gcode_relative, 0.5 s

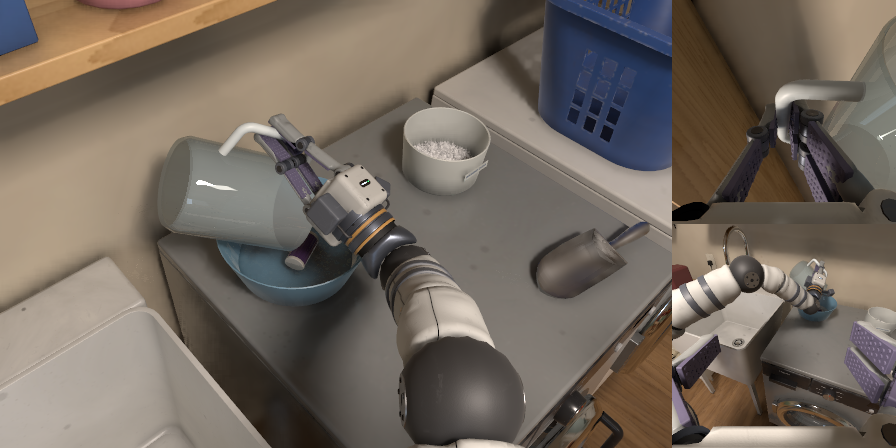R 265 -54 1198, 39 87 -29, 91 -40 2, 120. L 658 415 1100, 60 71 37, -2 48 -88, 10. Camera 79 331 1563, 68 1 -73, 5 -100 3

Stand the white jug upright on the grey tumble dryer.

T2 G91 G1 X-7.2 Y-7.9 Z37.5 A-16.0 B-6.3 C1.3 S1.0
